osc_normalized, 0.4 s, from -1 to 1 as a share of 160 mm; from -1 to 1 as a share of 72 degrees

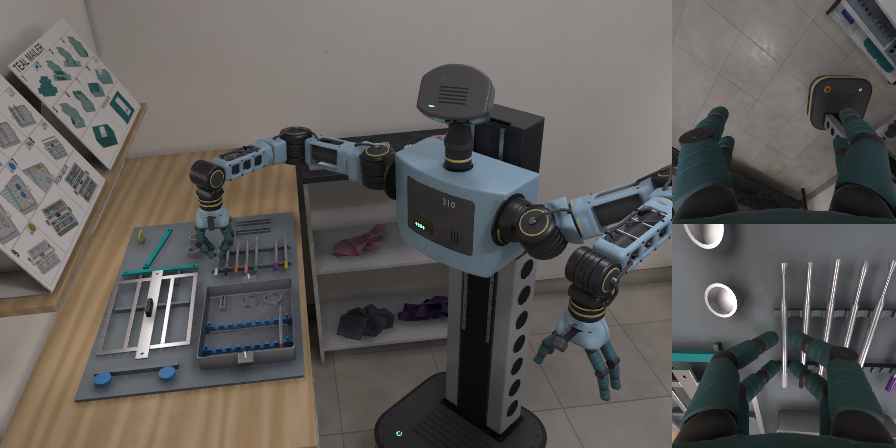R 436 -489 52, 4 -4 -100, -79 60 -6, 10, tips 19 -13 131, 19 13 131, -19 13 131, -19 -12 131. L 252 440 111, 0 0 -100, 0 -100 0, 112, tips 19 66 131, 19 -66 131, -19 -66 131, -19 66 131. Base. Camera 1131 837 980, -55 -66 -51, -74 67 -6

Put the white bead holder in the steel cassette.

[0.009, -0.001, -0.035, 0.000, 0.000, 0.000, 0.81, 0.000, 0.000, 0.000, 0.000, 0.000, 0.000, 0.000, 0.000, 0.000, 0.000, 0.000, 0.000, 0.000, 0.000, 0.000, 0.000, 0.000, 0.000, -1.00, 0.000, 0.000, 0.000, 0.000, 0.000, 0.000, 0.000, 0.000, 0.000, 0.000, 0.000, 0.000, 0.000, 0.000, 0.000]
